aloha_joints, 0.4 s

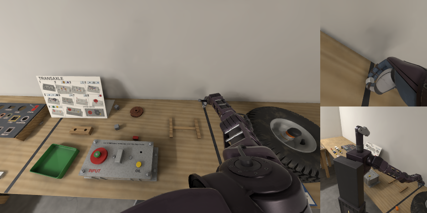R joints 35 47 -26 39 41 -38 23, 520 -544 25, 0 0 -100, 80 -60 0, 12, tips 13 26 105, 20 50 106, 5 50 106, -8 34 53, -18 33 49. Torso joints 802. Base. Head -20 50. Camera 123 -30 669, 60 -22 -77, -34 -94 0
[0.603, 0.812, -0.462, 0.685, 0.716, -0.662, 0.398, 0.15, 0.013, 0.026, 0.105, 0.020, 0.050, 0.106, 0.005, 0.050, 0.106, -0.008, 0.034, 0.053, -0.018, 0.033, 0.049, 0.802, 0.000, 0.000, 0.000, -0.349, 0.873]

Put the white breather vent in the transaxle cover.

[0.601, 0.816, -0.461, 0.695, 0.715, -0.669, 0.404, 0.00, 0.013, 0.032, 0.103, 0.019, 0.046, 0.104, 0.006, 0.047, 0.104, -0.009, 0.034, 0.051, -0.018, 0.033, 0.047, 0.802, 0.000, 0.000, 0.000, -0.348, 0.873]
